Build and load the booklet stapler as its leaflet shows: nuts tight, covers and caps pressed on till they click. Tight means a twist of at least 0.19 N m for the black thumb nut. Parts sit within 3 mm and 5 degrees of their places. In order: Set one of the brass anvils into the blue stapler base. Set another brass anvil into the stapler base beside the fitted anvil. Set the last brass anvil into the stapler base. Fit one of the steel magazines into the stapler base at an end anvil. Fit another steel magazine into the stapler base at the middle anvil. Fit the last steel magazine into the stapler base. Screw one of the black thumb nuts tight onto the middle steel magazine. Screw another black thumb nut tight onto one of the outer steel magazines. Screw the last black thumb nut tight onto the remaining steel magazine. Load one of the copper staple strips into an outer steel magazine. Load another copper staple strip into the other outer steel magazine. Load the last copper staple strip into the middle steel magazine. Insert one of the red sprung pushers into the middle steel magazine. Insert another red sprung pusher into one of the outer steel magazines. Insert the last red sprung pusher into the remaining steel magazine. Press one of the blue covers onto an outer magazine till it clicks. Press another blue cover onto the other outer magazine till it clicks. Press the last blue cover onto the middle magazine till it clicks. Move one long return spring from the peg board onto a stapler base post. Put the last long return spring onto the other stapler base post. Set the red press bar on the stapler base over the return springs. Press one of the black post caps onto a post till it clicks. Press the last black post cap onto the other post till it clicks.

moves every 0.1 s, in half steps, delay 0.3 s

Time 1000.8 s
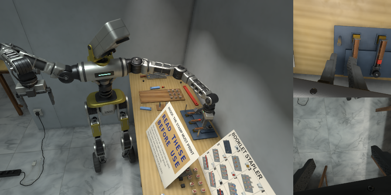C538 R376648418500600500595500531110e326603469 L604718458500600500500500600022e563653517

L497500505500506500515
L490500510500516500500
L484500518500530500500
L479500524500544500500
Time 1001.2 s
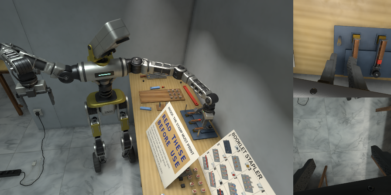C538 R376648418500600500595500531110e327603469 L604718458500600500501500600023e563653517

L475500530500558500500
L474500531500570500500
L474500531500574500500
L475500530500574500500
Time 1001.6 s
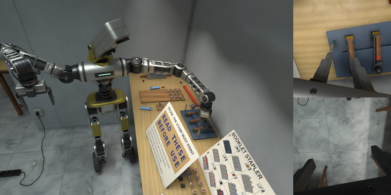C538 R376648418500600500595500531110e327603469 L600718463500600500528500596037e564652523

L477500529501574502500
L478500527501576502500
L479500525500576500500
L479500525498574501500
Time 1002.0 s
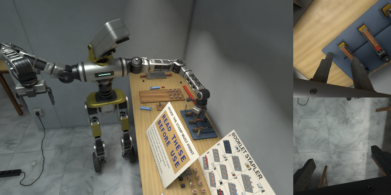C538 R376648418500600500595500531110e327603469 L594718470500600500575500566037e564650533

L480502523500574500500
L480502523500576500500
L480502523501576502500
L481502525501574502500
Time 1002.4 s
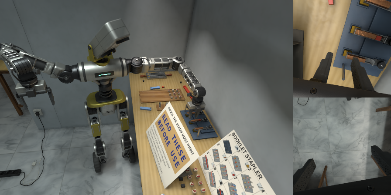C538 R376648418500600500595500531110e327603469 L589718475500600500599500515037e563648540

L480504523500574500500
L480504523500576500500
L482504522500576500500
L482504522500574500500e493496523
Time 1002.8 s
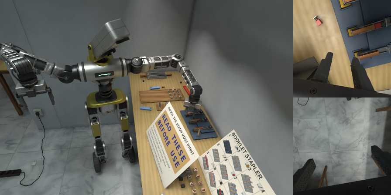C538 R376648418500600500595500531110e327603469 L585718480500600500591500458037e561646545

L480506523500574500500e493496523
L482506522500576500500e492496522
L482508522500576500500
L480512523500576500500
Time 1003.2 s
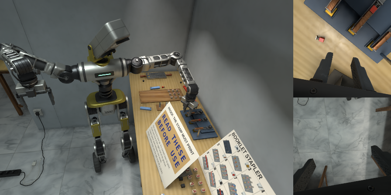C538 R376648418500600500595500531110e327603469 L581719486500600500553500415037e559644551

L480512523500574500500
L480514523500574500500
L480518523500576500500
L480522523500576500500
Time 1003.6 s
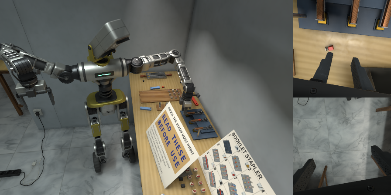C538 R376648418500600500595500531110e327603469 L576721491500600500498500400037e557643555

L482528522500574500500e494500512
L483534521500572500500
L488536514500564500500
L492534509501550502500
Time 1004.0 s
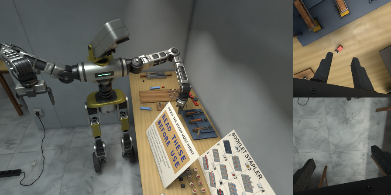C538 R376648418500600500595500531110e327603469 L572726496500600500444500417037e556640559

L495528504500532500500
L498520501500514500500
L498510501500504500500
L500504500
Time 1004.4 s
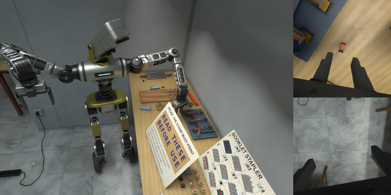C538 R376648418500600500595500531110e327603469 L570733498500600500414500449037e556641559

hold
L500500500
L500500500500500500493
L500506500
L502516499
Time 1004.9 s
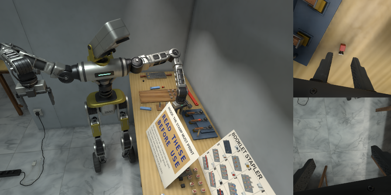C538 R376648418500600500595500531110e327603469 L570735499500600500412500452037e556641558

L503530498500500500496
L503538498500498500500
L500538500
L500534500
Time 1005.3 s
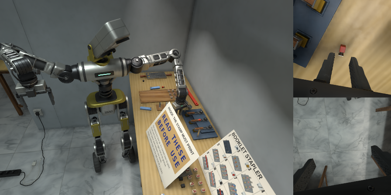C538 R376648418500600500595500531110e327603469 L570738498500600500412500452026e557642557

L500526500
L500516500
hold
L500502500
